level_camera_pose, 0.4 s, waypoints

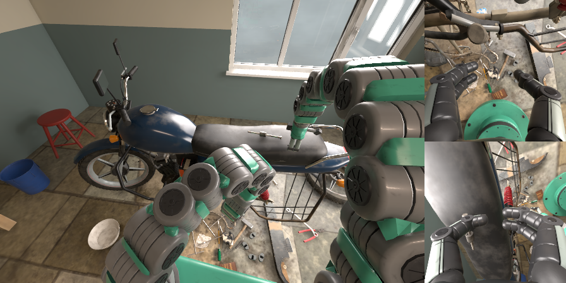R 373 569 575, 12 98 18, -32 21 -93, 22, tips 0 -20 130, 12 19 131, -12 19 131. L 129 1023 464, 16 89 42, 94 0 -34, 63, tips 0 41 145, 12 -37 147, -12 -40 147. Camera 1496, 0 69 72, 100 0 0
R593642394512598518468521407022t500500500i500500500m500500500 L532756366516589542594500466063t500500500i500500500m500500500

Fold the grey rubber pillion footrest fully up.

L526745348520580556594501465064i500497500
